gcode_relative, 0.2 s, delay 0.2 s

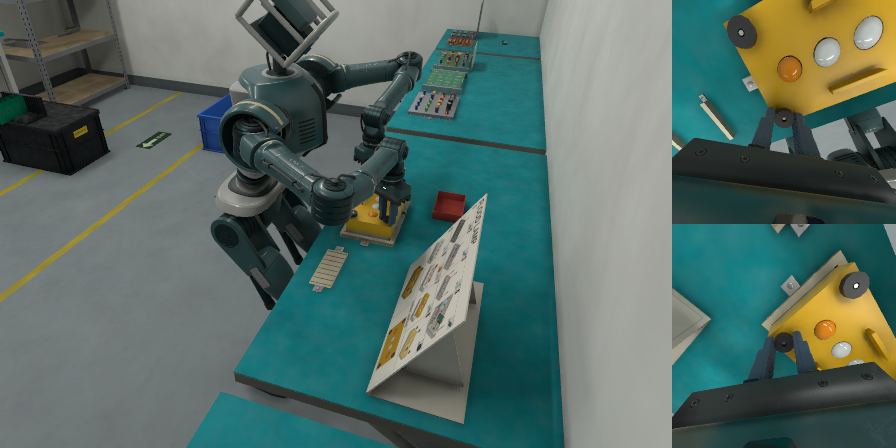R 380 -96 78, 0 0 -100, -87 50 0, 25. L 280 94 79, -1 -1 -100, -60 -80 1, 25. Base. Camera 583 -1194 826, -25 78 -57, 95 32 2

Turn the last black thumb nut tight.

T1 G91 G1 X0.9 Y-0.3 Z-0.2 A0.1 B0.0 C-23.7 S20.2
T2 G91 G1 X0.0 Y0.0 Z0.0 A0.2 B0.1 C-2.5 S35.1
